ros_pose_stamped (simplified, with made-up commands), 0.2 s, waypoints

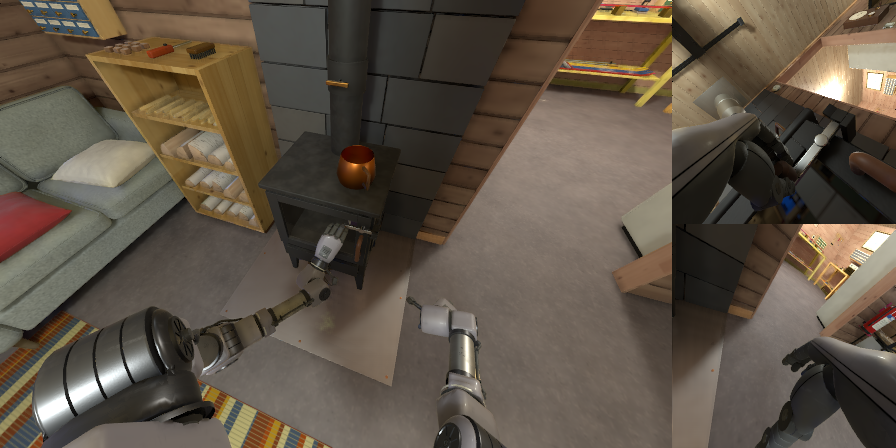R 632 78 508, 0 0 -100, 100 0 0, 96, tips 15 -12 123, 26 105 124, 5 106 125, -16 106 122, -40 102 103. L 526 476 661, 83 54 -14, -28 19 -94, 14, tips 10 -29 124, 21 -57 124, 5 -59 125, -12 -56 122, -30 -57 109. Base. Camera 204 63 1328, 37 52 -77, 82 -58 0
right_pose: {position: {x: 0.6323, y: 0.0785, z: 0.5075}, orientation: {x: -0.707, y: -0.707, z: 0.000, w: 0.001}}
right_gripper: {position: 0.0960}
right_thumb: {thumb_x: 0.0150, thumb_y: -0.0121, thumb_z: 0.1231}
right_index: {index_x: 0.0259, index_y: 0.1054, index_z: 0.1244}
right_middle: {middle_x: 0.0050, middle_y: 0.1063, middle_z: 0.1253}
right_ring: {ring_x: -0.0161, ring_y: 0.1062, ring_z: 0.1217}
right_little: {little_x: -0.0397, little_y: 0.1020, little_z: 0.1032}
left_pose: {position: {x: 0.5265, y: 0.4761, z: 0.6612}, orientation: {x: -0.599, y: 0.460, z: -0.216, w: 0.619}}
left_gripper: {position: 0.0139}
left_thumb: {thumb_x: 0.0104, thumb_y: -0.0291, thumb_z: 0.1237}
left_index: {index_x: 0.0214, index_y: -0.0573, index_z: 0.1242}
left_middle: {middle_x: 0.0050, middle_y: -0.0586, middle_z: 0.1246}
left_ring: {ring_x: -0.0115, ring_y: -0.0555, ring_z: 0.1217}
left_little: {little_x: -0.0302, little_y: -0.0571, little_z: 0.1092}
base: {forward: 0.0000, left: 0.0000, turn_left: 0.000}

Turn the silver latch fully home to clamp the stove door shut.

right_pose: {position: {x: 0.6337, y: 0.0784, z: 0.5080}, orientation: {x: -0.707, y: -0.707, z: 0.000, w: 0.000}}
left_pose: {position: {x: 0.5283, y: 0.4736, z: 0.6733}, orientation: {x: -0.588, y: 0.469, z: -0.202, w: 0.628}}
left_gripper: {position: 0.0000}
left_thumb: {thumb_x: 0.0243, thumb_y: -0.0732, thumb_z: 0.1007}
left_index: {index_x: 0.0196, index_y: -0.0397, index_z: 0.1158}
left_middle: {middle_x: 0.0050, middle_y: -0.0489, middle_z: 0.1198}
left_ring: {ring_x: -0.0120, ring_y: -0.0563, ring_z: 0.1218}
left_little: {little_x: -0.0302, little_y: -0.0571, little_z: 0.1093}
